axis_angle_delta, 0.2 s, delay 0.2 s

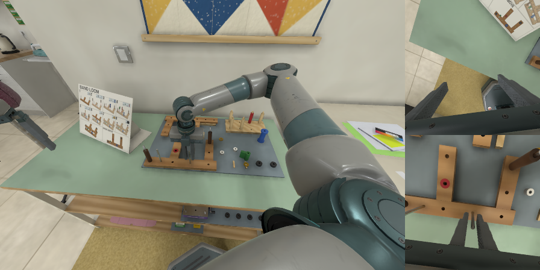R 500 -169 79, 0 0 -100, -54 -84 0, 21. L 632 336 252, 0 0 -100, 0 -100 0, 128. Base. Head -28 43. Camera 126 -38 589, 64 -34 -69, -47 -88 0

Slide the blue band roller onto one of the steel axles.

right position: 0.0 -0.2 6.0; rotation: 0.56 0.72 -0.41 0.1
left rotation: 0.30 -0.95 -0.03 0.1
base: 0.0 0.0 0.0
